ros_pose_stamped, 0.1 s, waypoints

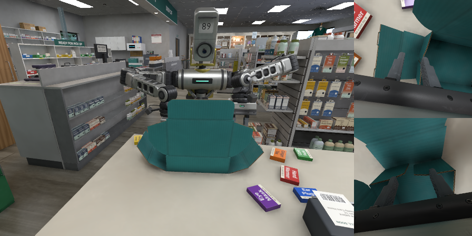R 497 -154 89, 3 0 -100, -100 -4 -3, 63. L 510 133 147, 32 -1 -95, 0 -100 1, 33. Base. Camera 1166 -59 446, -93 -8 -35, -8 100 0
right_pose: {position: {x: 0.4972, y: -0.1538, z: 0.0888}, orientation: {x: -0.721, y: 0.693, z: -0.008, w: 0.010}}
right_gripper: {position: 0.0635}
left_pose: {position: {x: 0.5098, y: 0.1328, z: 0.1466}, orientation: {x: 0.986, y: -0.001, z: 0.164, w: 0.005}}
left_gripper: {position: 0.0331}
base: {forward: 0.0000, left: 0.0000, turn_left: 0.000}

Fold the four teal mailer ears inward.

right_pose: {position: {x: 0.4983, y: -0.1548, z: 0.0752}, orientation: {x: -0.721, y: 0.693, z: 0.000, w: 0.003}}
right_gripper: {position: 0.0647}
left_pose: {position: {x: 0.5096, y: 0.1609, z: 0.1497}, orientation: {x: 0.987, y: -0.005, z: 0.158, w: 0.004}}
base: {forward: 0.0000, left: 0.0000, turn_left: 0.001}
